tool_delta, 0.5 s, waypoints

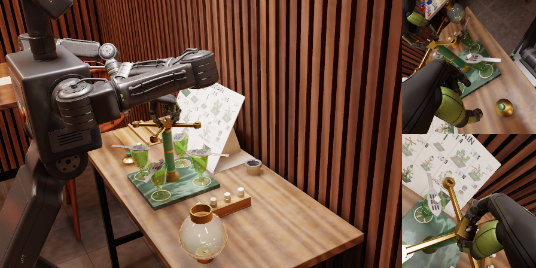R -160 620 1412, 5 100 1, 86 -5 51, 31, tips 15 24 124, 23 70 125, 6 70 125, -10 43 56, -22 42 50. L -335 644 1587, 0 100 0, -49 0 87, 30, tips 15 -16 125, 15 -78 126, 7 -44 74, -10 -40 66, -21 -39 60. Base. Camera 858, -3 43 90, 100 7 0

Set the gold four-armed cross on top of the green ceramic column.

R500500503500500500485t500515497i499491498m500493498r499499500l500500500 L500500500t500500500i500500500m500500500r500500500l501500499 B500500500
